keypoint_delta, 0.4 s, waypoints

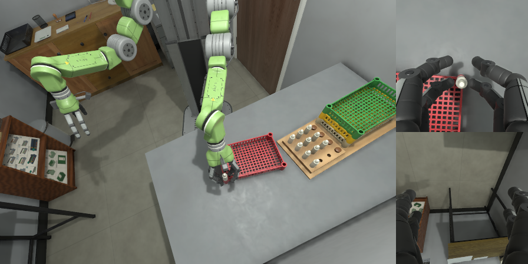R -633 575 429, -16 96 -24, 49 -13 -86, 126, tips 18 -74 147, 18 74 147, -18 74 147, -18 -74 147. L -22 688 186, 11 87 -48, -97 -1 -23, 26, tips 18 21 147, 18 -21 147, -18 -19 146, -18 17 145. Base. Camera 807, -16 86 49, 98 18 0

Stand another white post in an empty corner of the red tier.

R500500500500500500500500500i500500500m500500500 L521476502497500500505500502t500500500i500500500m500498501r500503501 B500500500
